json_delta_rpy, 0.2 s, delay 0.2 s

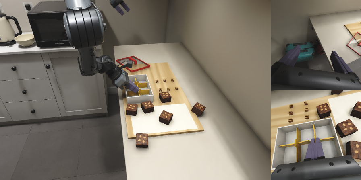R 249 -337 56, 64 -22 -73, -32 -95 0, 2. L 523 385 221, 49 -54 -68, -74 -67 0, 94. Base. Camera -89 -1013 626, 36 71 -61, 89 -45 0

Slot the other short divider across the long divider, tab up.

{"right": {"grip": 0.15}}
